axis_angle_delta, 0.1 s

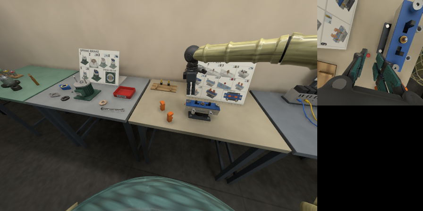R 760 -46 132, 4 -15 -99, -100 2 -4, 27. Base. Camera 131 20 531, 72 18 -67, 24 -97 0

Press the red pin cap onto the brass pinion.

position: 0.6 -0.1 -4.0; rotation: -0.09 0.12 0.99 12.5
base: 0.0 0.0 0.0
